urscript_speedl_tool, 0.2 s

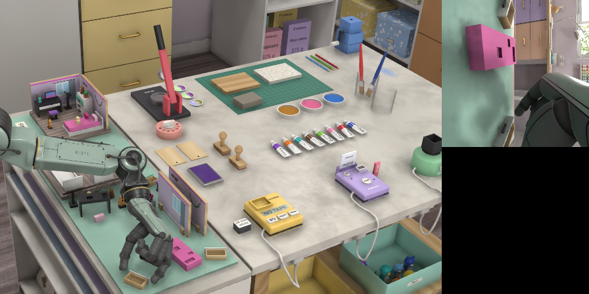R -129 1155 1288, -33 71 -63, 89 0 -46, 43, tips 20 13 148, 20 99 150, 8 52 89, -13 48 80. Camera 1951, 3 53 85, 100 -5 0

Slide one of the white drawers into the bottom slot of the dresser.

speedl(in_tool([0.023, 0.000, 0.025, -0.02, -0.01, -0.03]), a=5)
rq_move(159)
set_thumb([0.000, 0.000, 0.000])
set_index([0.000, 0.000, 0.000])
set_middle([0.000, 0.000, 0.000])
set_ring([0.000, 0.000, 0.000])
